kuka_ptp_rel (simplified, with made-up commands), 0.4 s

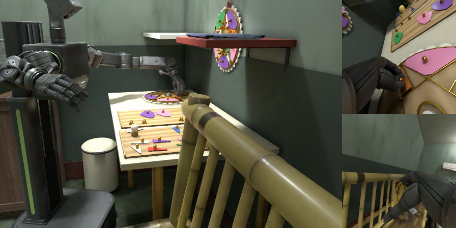R joints 113 125 -95 122 53 -37 61, 390 -576 259, 72 1 -69, 53 -65 54, 81, tips 13 -10 103, 18 89 104, 3 90 105, -11 90 102, -24 88 86. L joints 62 67 -60 53 114 -73 -72, 531 508 42, 0 0 -100, -65 76 -1, 5, tips 12 -31 105, 20 -49 105, 5 -48 105, -8 -34 53, -18 -33 47. Torso joints 575. Base. Camera 694 -1237 437, -11 95 -29, 99 12 1

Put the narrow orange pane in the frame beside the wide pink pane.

L: PTP_REL {A1 -0.79, A2 -0.37, A3 0.25, A4 -0.64, A5 0.31, A6 0.33, A7 -1.02}
L: GRIP(0.0)
